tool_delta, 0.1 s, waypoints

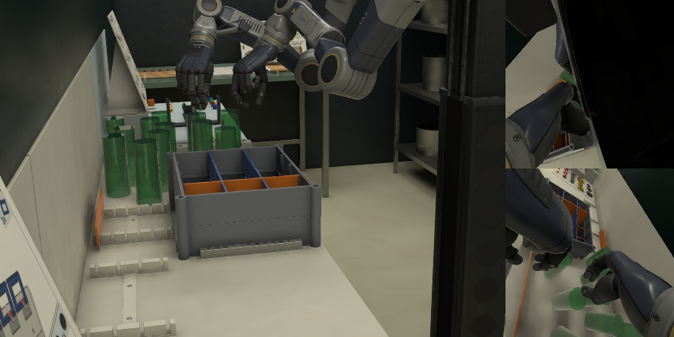R -130 285 1592, 0 100 0, -26 0 -96, 15, tips 15 32 124, 23 62 125, 6 62 125, -10 40 66, -22 39 59. L -11 284 1583, 5 100 1, 96 -5 26, 15, tips 15 -32 125, 24 -62 126, 7 -62 126, -10 -40 66, -22 -39 60. Base. Camera 475, -1 27 96, 100 3 0

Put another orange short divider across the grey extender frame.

R502504499500500500499t500501500i500500500m500499500r500500500l501500500 L496499499500500500499t500500500m500500500r500500500l500500499 B500478500
